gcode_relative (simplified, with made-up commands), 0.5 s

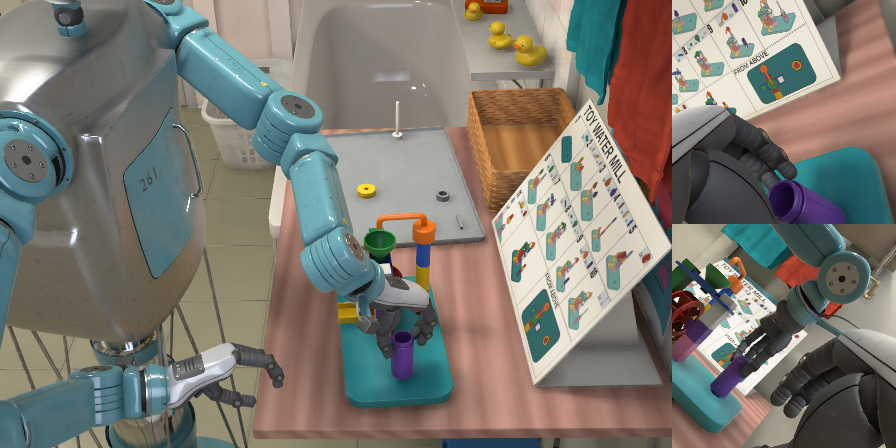R 310 -205 98, 60 30 -74, 66 34 67, 36, tips 15 21 125, 21 72 125, 5 73 126. L 499 -78 87, 0 0 -100, -76 -65 0, 40, tips 15 -19 125, 21 -75 126, 4 -74 126. Base. Camera 578 -925 930, -16 79 -59, 98 18 -4

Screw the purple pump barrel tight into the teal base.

T1 G91 G1 X0.0 Y0.0 Z0.0 A0.0 B0.0 C0.0 S36.2
T2 G91 G1 X-0.3 Y-0.2 Z-0.8 A0.2 B0.4 C-4.4 S25.3
T2 M100 (thumb) -0.5 -4.2 -1.0
T2 M100 (index) 0.0 11.7 0.1
T2 M100 (middle) 0.0 11.5 0.1
